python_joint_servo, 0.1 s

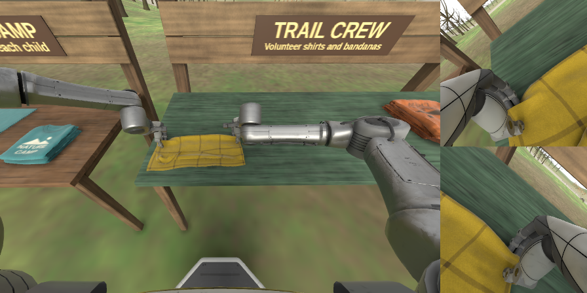R joints 69 44 -79 108 39 -72 83, 681 -80 816, 0 0 -100, 100 9 0, 28, tips 15 26 134, 25 70 136, 6 71 135, -11 69 132. L joints 95 66 -111 101 -121 43 -101, 650 278 816, 0 0 -100, -100 -8 0, 29, tips 15 -28 134, 25 -73 135, 7 -73 135, -11 -71 131. Torso joints 622. Base. Head 0 46. Camera 136 0 1321, 69 0 -72, 0 -100 0
right.servo_j([1.203, 0.776, -1.382, 1.893, 0.672, -1.252, 1.447])
right.gripper.move(0.028)
right.move_thumb(0.015, 0.026, 0.134)
right.move_index(0.025, 0.070, 0.136)
right.move_middle(0.006, 0.071, 0.135)
right.move_ring(-0.011, 0.069, 0.132)
left.servo_j([1.650, 1.160, -1.931, 1.759, -2.118, 0.743, -1.760])
left.gripper.move(0.029)
left.move_thumb(0.015, -0.028, 0.134)
left.move_index(0.025, -0.073, 0.135)
left.move_middle(0.007, -0.073, 0.135)
left.move_ring(-0.011, -0.071, 0.131)
torso.move(0.622)
base.move(0.000, 0.000, 0.000)
head.move(0.000, 0.803)

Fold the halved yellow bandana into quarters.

right.servo_j([1.197, 0.779, -1.384, 1.903, 0.661, -1.255, 1.455])
right.gripper.move(0.020)
right.move_thumb(0.016, 0.029, 0.135)
right.move_index(0.025, 0.064, 0.136)
right.move_middle(0.006, 0.066, 0.135)
right.move_ring(-0.011, 0.063, 0.132)
left.servo_j([1.648, 1.160, -1.931, 1.766, -2.122, 0.747, -1.753])
left.gripper.move(0.022)
left.move_thumb(0.015, -0.031, 0.134)
left.move_index(0.025, -0.068, 0.135)
left.move_middle(0.007, -0.069, 0.135)
left.move_ring(-0.011, -0.066, 0.131)
